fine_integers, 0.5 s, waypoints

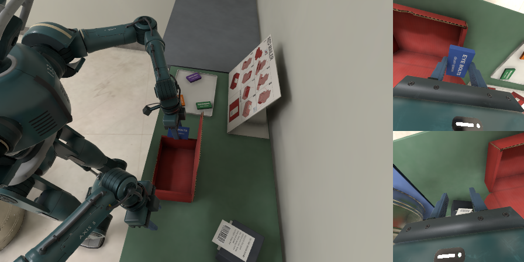R 465 -226 146, 34 -1 -94, -2 100 -1, 50. L 482 117 119, 20 -1 -98, 0 100 0, 49. Base. Camera 549 -448 867, 1 61 -79, 99 10 8
46482,-22579,14627,-295,27969,-162,5006,48190,11666,11945,61,29403,-71,4917,0,0,0

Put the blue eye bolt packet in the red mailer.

46476,-22595,14614,-294,27969,-137,5006,49354,-2299,10871,-110,29353,-114,4124,-4,-13,-1
